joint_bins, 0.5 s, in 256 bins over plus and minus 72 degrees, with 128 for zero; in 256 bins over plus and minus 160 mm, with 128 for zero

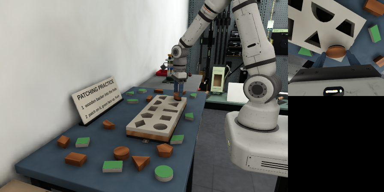R joints 30 15 126 0 39 -56, 413 -200 87, 0 0 -100, 44 -90 0, 68. Torso joints 572. Base. Camera 294 863 420, 27 -91 -32, -96 -28 -1

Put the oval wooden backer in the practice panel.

128 129 128 128 127 128 149 128 128 128 128
